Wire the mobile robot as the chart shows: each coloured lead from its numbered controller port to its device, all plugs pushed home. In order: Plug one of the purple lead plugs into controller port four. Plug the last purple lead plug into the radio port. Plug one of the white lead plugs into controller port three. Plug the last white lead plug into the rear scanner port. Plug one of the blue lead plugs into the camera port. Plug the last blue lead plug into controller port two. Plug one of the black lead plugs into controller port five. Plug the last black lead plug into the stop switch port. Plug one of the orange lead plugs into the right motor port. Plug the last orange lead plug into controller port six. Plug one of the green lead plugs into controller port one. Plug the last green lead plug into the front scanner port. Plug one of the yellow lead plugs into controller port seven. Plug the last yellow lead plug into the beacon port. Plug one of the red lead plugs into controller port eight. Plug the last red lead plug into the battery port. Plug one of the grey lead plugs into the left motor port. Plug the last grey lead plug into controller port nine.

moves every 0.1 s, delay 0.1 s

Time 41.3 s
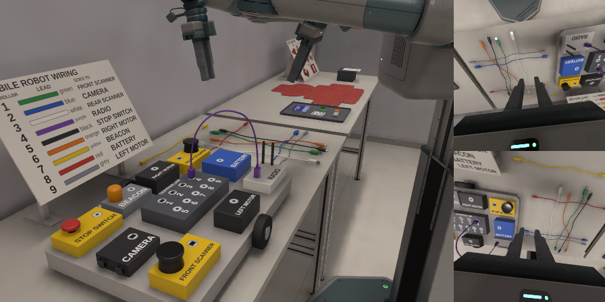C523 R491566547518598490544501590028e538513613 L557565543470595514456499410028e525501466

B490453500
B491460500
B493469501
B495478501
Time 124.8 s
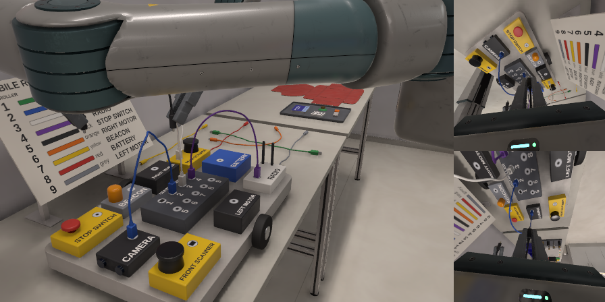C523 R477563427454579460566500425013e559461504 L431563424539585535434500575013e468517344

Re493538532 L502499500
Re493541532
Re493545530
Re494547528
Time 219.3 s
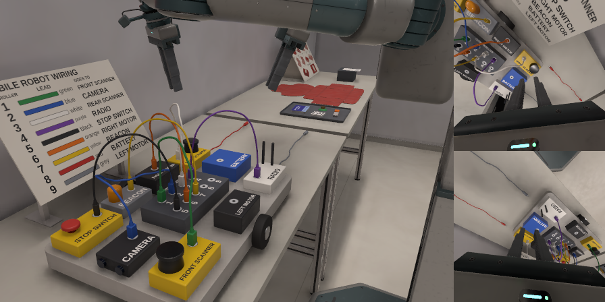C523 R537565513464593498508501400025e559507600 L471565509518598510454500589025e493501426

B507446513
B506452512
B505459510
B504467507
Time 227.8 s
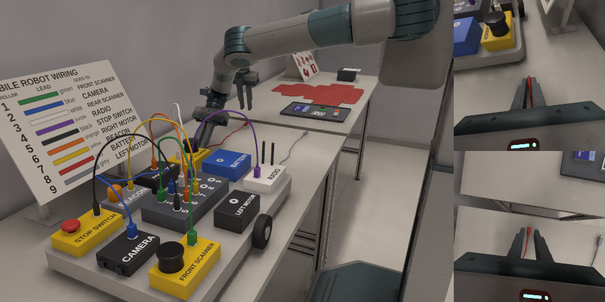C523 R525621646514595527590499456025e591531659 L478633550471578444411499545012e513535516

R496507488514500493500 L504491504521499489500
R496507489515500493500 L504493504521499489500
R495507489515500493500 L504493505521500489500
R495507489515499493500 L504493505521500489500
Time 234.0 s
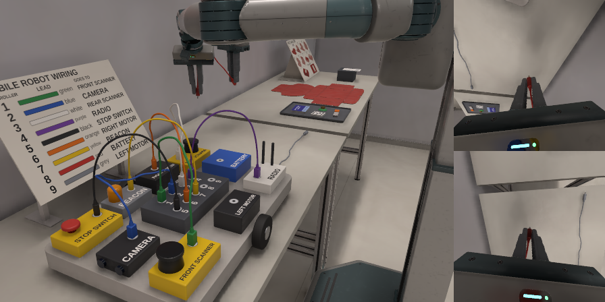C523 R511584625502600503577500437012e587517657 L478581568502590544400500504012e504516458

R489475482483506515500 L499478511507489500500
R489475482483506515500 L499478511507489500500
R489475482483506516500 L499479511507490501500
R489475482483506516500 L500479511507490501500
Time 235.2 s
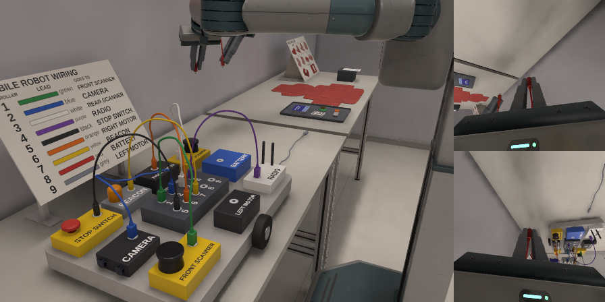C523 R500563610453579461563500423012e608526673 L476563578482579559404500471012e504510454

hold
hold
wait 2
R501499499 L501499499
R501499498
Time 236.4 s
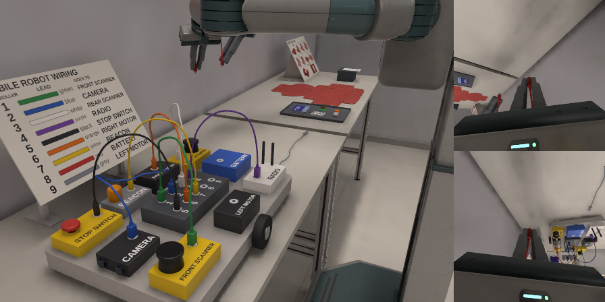C523 R500563609452579461563500423012e608526672 L476563578482579559404500470012e504510454

B495506508
B487515522
B478526538
B469535552
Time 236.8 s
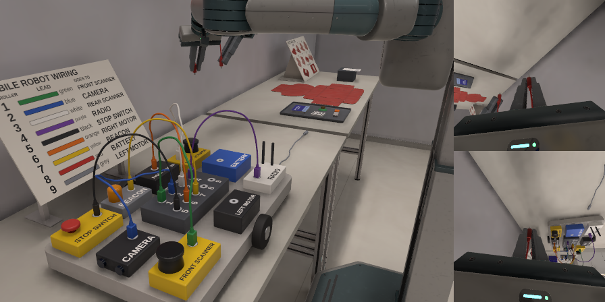C523 R498563600454578458567499425012e601526662 L475563567480579557406500466012e511510438

B462542562
B458546568
B458547569
B460544567
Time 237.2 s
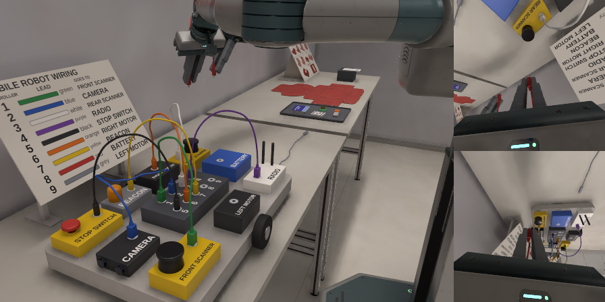C523 R493562551461579452578500437012e586526636 L476563516471579555412501452012e529510401

B464539560
B471532549
B479523535
B489512519
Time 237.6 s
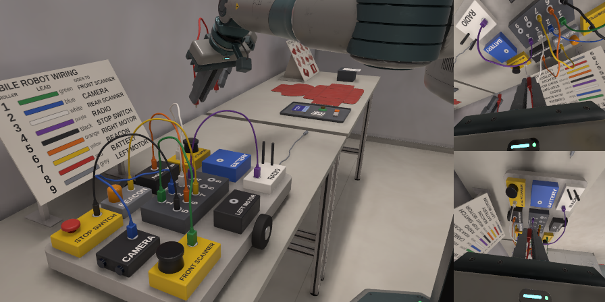C523 R498562502470579447587500451012e574526601 L487562464462578549422501438012e558510360

hold
hold
L499500503
hold
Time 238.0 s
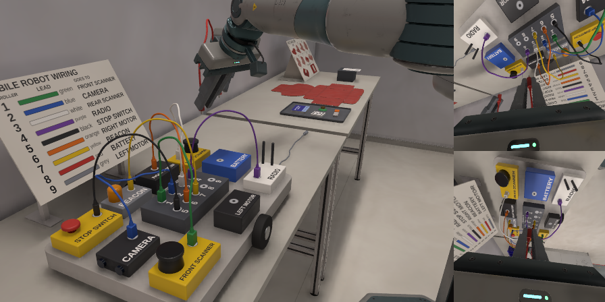C523 R499563494472579445589500454012e572526595 L489563456460579547424500435012e564510354

hold
hold
hold
hold
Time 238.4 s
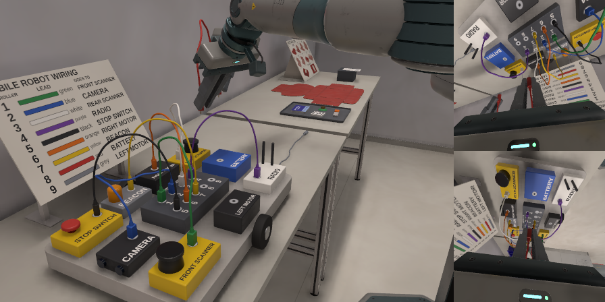C523 R499562493472579445589500454012e572526595 L489562455460579547424500435012e564510353

hold
R501504501 L501504500
R502509499 L502510499
R502522498 L502522498
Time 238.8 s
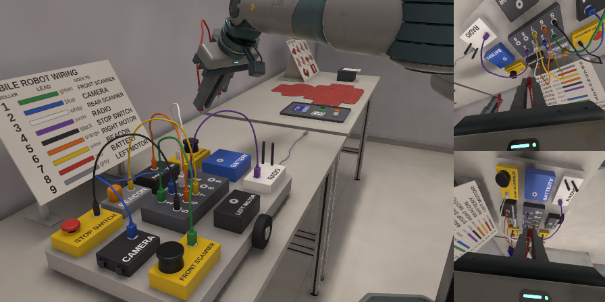C523 R499563494472579445589500454012e572527595 L489563456460579547424500435012e564511353

R502533497 L502534498
R501546497 L502546497
R501552497499499501500 L501554497e500529502
R502555497 L502556497500499501500e500529503
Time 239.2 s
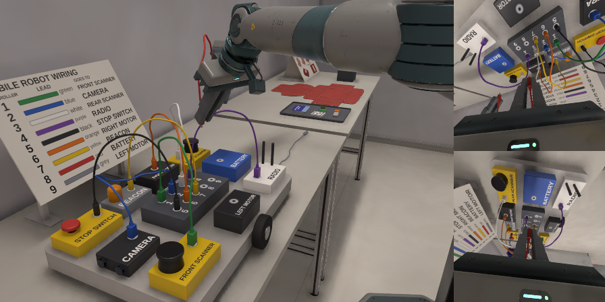C523 R499575493472579445589500454012e573535594 L489575455460579547424501435012e565519353

R502554498 L502555497e500528504
R502550498 L503550498
R502545499 L502545499
R501538500 L502539500
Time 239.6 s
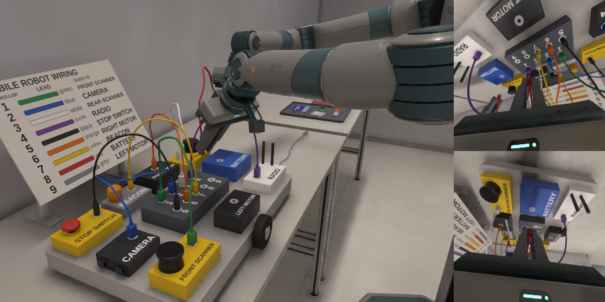C523 R499591492472578444589500455012e575542593 L489592454459579547424500435012e565525353

R501532501500500500500 L501533500
R501523500e501511495 L501523500
R502515500e500506496 L502515500
R502507500e499502497 L502507500
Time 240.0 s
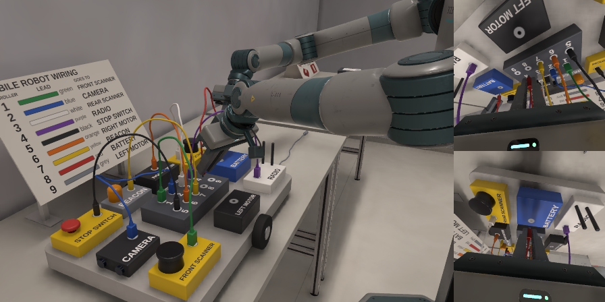C523 R499604492472578444589500455012e577549592 L489605454459579547424500435012e565533355

R502502500
hold
L501499500
R501499500
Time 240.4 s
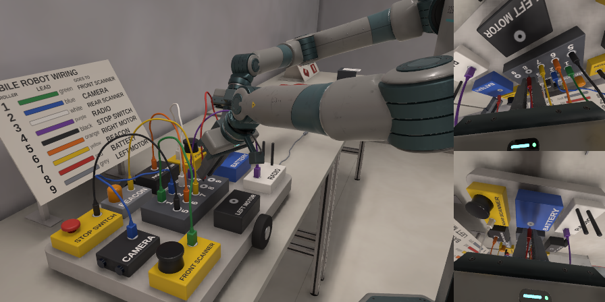C523 R499605492472578444589500455012e577549592 L490606454459578547424500434012e565534355

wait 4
L501498499
R501499499
hold
hold
hold
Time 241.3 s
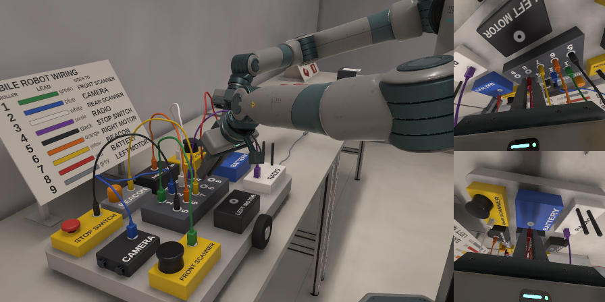C523 R499605492472578444589500455012e577549592 L489606454459578547424500434012e566534354

R501500500 L501501500
R502502499 L502503499
R502505499 L502506499
R502507499499500500500 L502507499
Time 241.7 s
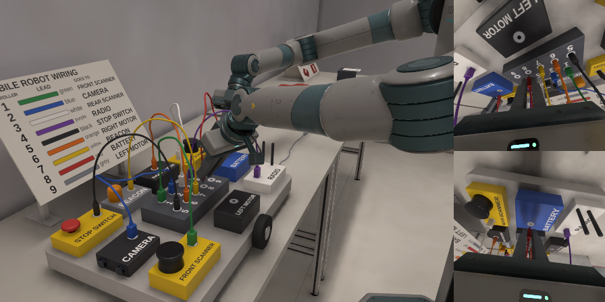C523 R499606492472578444589500455012e577549592 L489607454459578547424500434012e566534354

R502508499 L502508499
R501507499 L502508500
R501506500 L502507500
R501505500 L501505500
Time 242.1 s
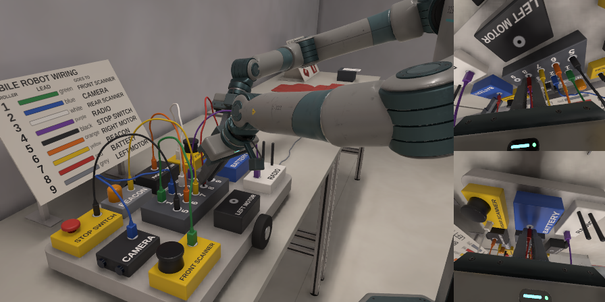C523 R499609491472578443589500455012e577551591 L490610453459578547424500434012e566536355

L501504500
hold
hold
R501506500 L501505500
R501508500 L501508500
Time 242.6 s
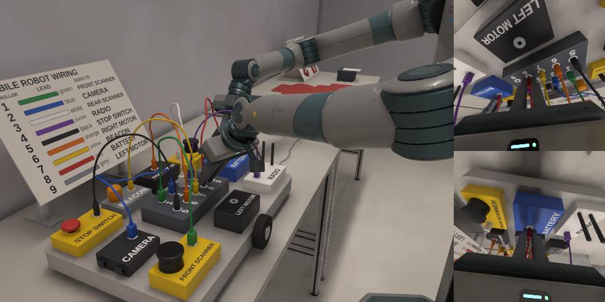C523 R499609491472577443589500455012e577551591 L490610453459578547424500434012e566536355

R501511500 L501511500
R501512500 L501512500
R501512499 L501512500
hold
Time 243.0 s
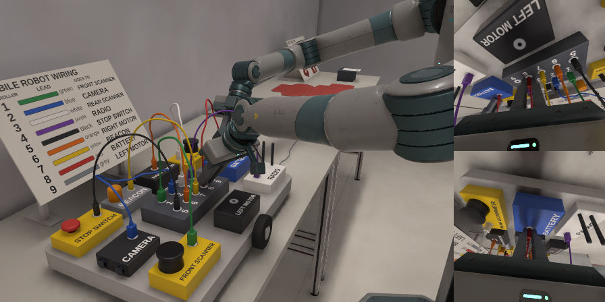C523 R499610492471577443589500455012e578552591 L490611453458577548425499434012e566537355

hold
hold
R501503500 L501503500500500500500
R501499500500500500513 L501500500500500500513
L501499500
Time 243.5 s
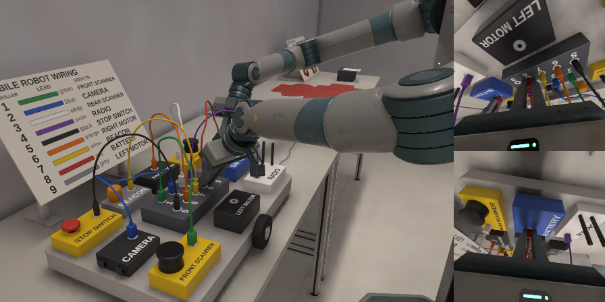C523 R499611491471577443589500455012e578553591 L490612453458577548424500434013e566538355

R501497500
hold
R503496501 L503496500
R503495502 L504495499
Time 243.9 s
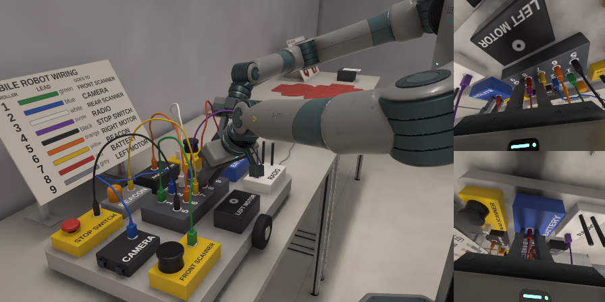C523 R499611491471577443589500455025e578553591 L489612453458578548424500434025e567538354

R503492505 L504492497
R505485509 L507485493e502490493
R507476513 L511476489e504483488
R510465516502500499500 L513465487498500498500
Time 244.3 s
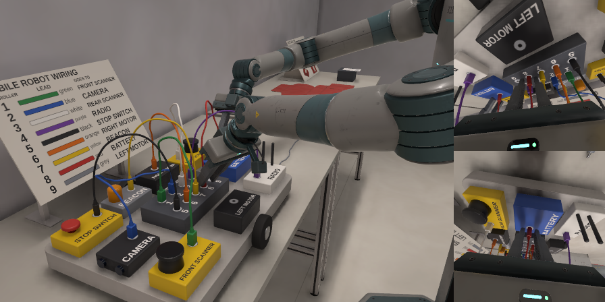C523 R500607494471577443589500455025e579551594 L491608451458578547425500434025e568535352

R510456517505500497500 L514455487496500496500
R509447515509500495500e488460504 L512445489492500494500
R507440512512500494500e481451496 L510439490490501492500
R506435510514500493500e477446489 L508434491488501490500
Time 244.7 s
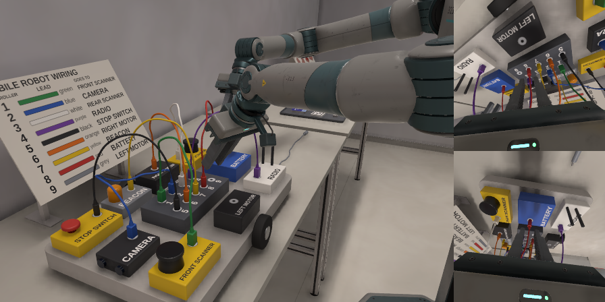C523 R503593499473581448589500455025e578543597 L495594447461582543425499434025e568527349

R506433509515499492500e476445483 L508432493487501488500
R506437508514499492500e476448478 L508434494487500489500
R506443507513500493500 L508441495488500490500
R505457505510500494500 L507455496491500492500
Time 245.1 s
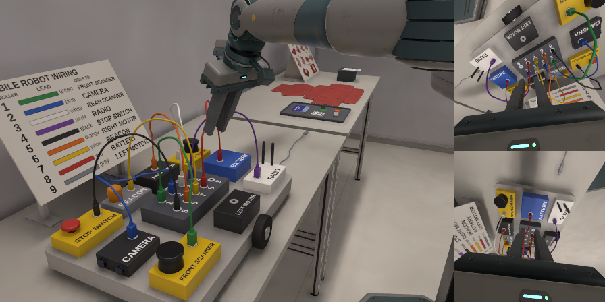C523 R504569502482591463589500455025e570521592 L497570445473592530424499435025e564506354

R504470504507500496500 L505469497494500494500
R502484502504500498500 L503483498
L501492500
R501497500501500500500
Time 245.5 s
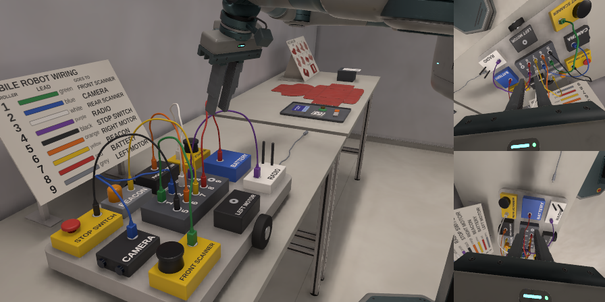C523 R505562503485594469589500455025e568515589 L498562444478594525424500435025e563501357

hold
hold
hold
B500501498
B500502491
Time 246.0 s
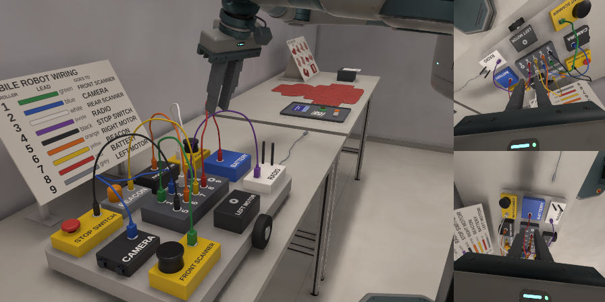C523 R505562503485594469589500455025e568515589 L498562444478594525424500435025e562501357

B500505479
B500507467
B500509457
B501511448
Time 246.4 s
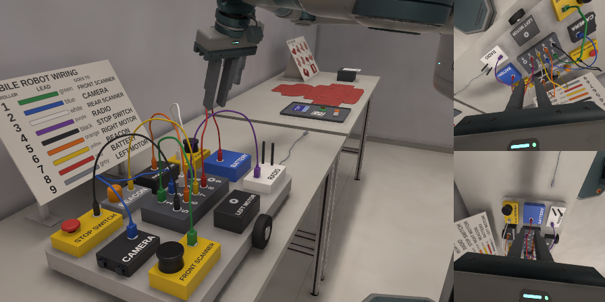C523 R507562513483594471586500449025e574515593 L496562454480594527420500440025e556501362

B501513439
B501515431
B501516426
B501517422
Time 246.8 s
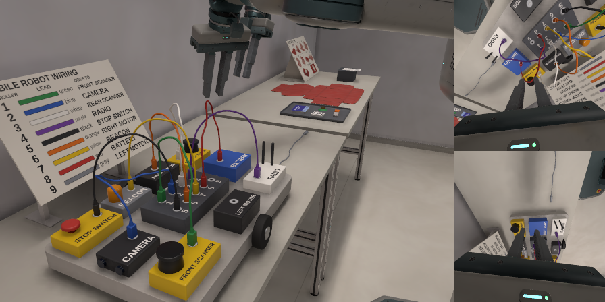C523 R518562540477594475573500432025e603515605 L495562486486594530409500458025e533501385

B501517420
R502499500 B501517418
B502517419
B502516422
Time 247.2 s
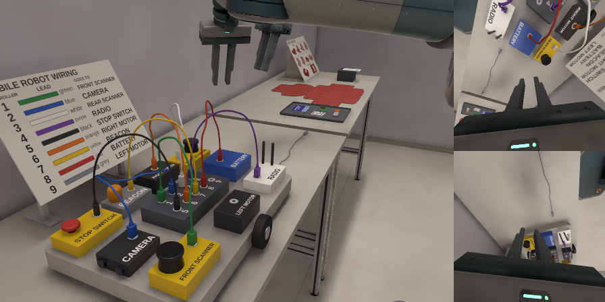C523 R535562565472594480557500418025e627515611 L501562516493594532402500478025e519501406

B501515427
B500514432
B501513439
B501511448
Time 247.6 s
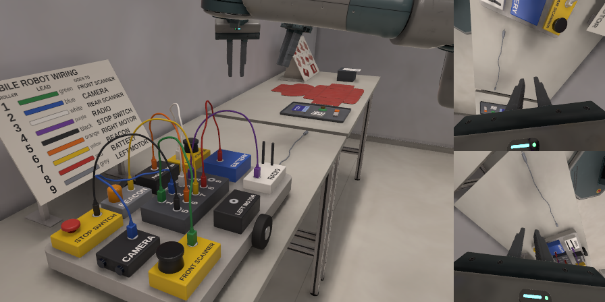C523 R559562587468594487537500407025e663515610 L515562548500594533400500501025e505501440

B500509458
B500507468
B500504479
hold
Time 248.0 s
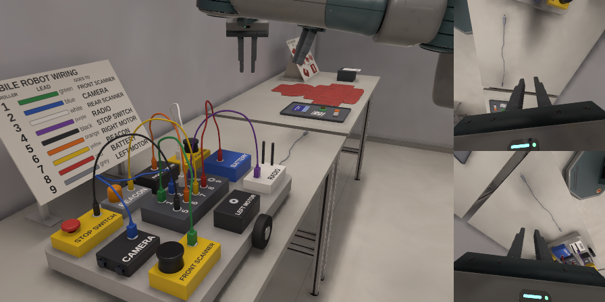C523 R570562595467594490528500404025e676515608 L522562560504594533401500511025e503501454

hold
hold
hold
R503502502500499500500 L503503496499500500500
R506507505500498499500 L506508492497501500500
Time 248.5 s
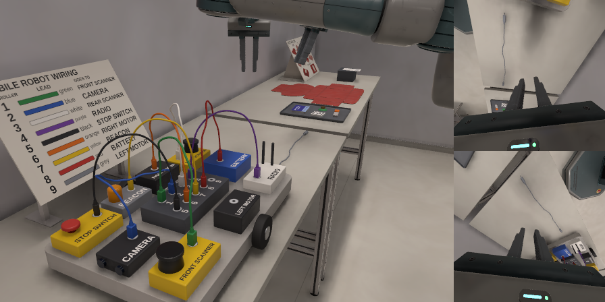C523 R571562595467594490527500404025e677515608 L523562560504594533401500511025e503501454

R511515511501495498500 L512518484494502501500
R515523517501493496500 L518527476491504502500
R520531523502490495500 L524537469488505502500
R523536527502488494500 L527543464486506502500
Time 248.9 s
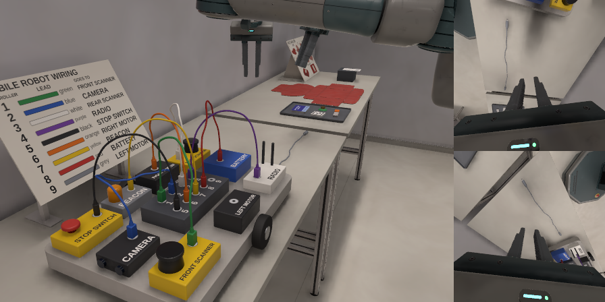C523 R574567599470595489533500406025e679518608 L526569555503597526401500514025e503503455

R524539528503487494500 L528547462485506503500e503512513
R523539528503487494500 L528547462484506503500
R521540524504486493500 L525548466481507504500
R519540521506486492500 L522548471477507505500
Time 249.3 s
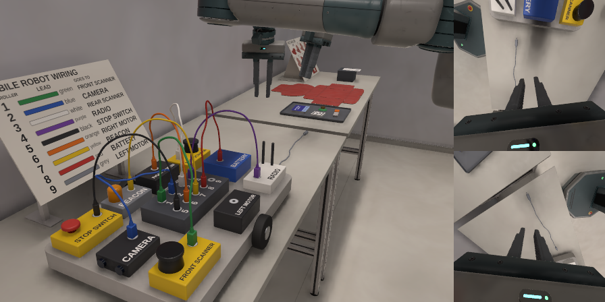C523 R581581609479597488547499412025e680523608 L536584543501600509402500521025e504507459

R515541516507484491500e485508497 L516549477473508507500
R511541512508483490500e480509495 L512550482470508509500
R508541509509482489500e474508494 L510550487468508510500
R507541507510482489500 L509549488467509511500
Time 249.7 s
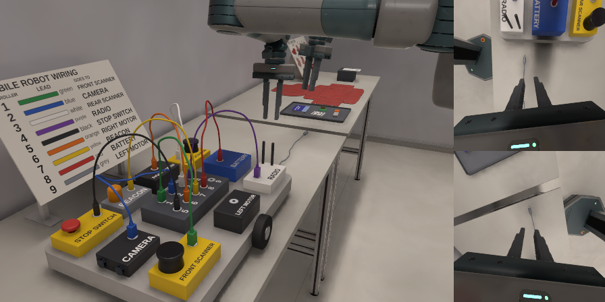C523 R586595615491599492563500422025e676526607 L541602535493597478404500530025e512514479

R507542507511482489500 L508550489467509513500
R507541507512482490500 L508549489468509514500
R507538506512484491500 L507545490471508514500e564549558
R506533505511485493500 L507540491475507512500e563548548
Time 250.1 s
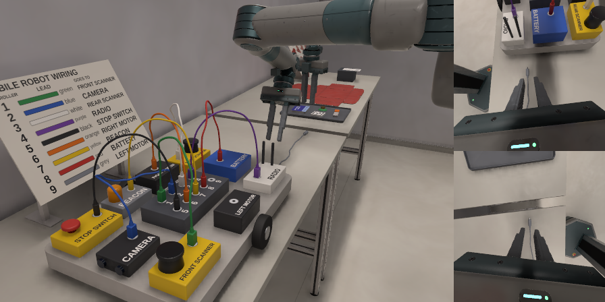C523 R588608617503600502576499435025e670529605 L543617533479583448407501538025e526525497

R504524503508489495500 L505529493481506510500
R503516501505492497500 L503520494487504507500
R501508499503496498500 L501510496
L500504497498501502500
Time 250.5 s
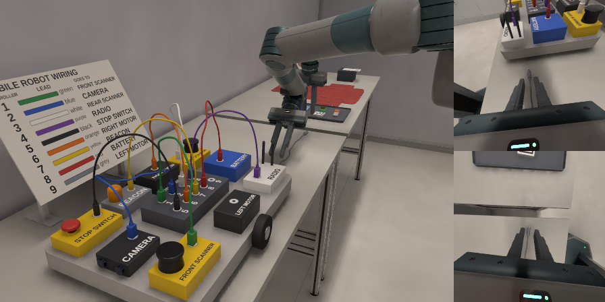C523 R590617619508599513585500447025e667533603 L545628530466563430410501544025e543538510

hold
L500500498
hold
hold
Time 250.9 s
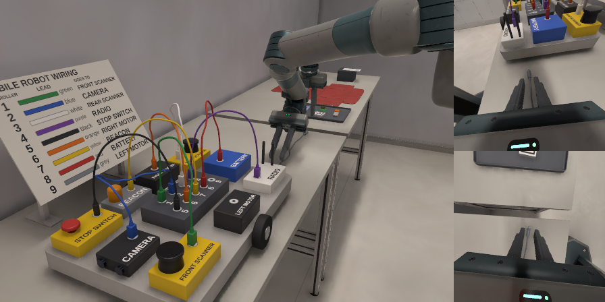C523 R590618619509598515586500448025e667533603 L545629530465561429411500545025e545540511

hold
L498501494
L495503488
L491506480
L488508475
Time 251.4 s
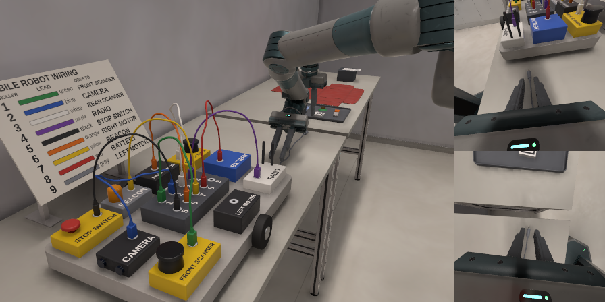C523 R590618619509598515586500448025e667533603 L545630529465561429411500545025e544540510

L487511475
L489512479
L493512484
L496511490
